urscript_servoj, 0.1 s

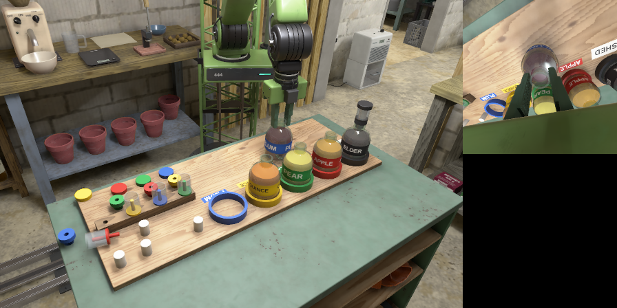R joints -7 34 113 0 33 -12, 769 83 119, -1 0 -100, -32 95 0, 31. Torso joints 649. Base. Camera 1640 -140 638, -81 8 -58, 8 100 2
servoj([-0.1167, 0.5992, 1.9698, 0.0006, 0.5815, -0.2060])
rq_move(178)
set_torso([0.649])
set_base([0.000, 0.000, 0.0000])

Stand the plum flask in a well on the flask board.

servoj([-0.1171, 0.5858, 1.9635, -0.0024, 0.6000, -0.2032])
rq_move(255)
set_base([0.000, 0.000, 0.0001])
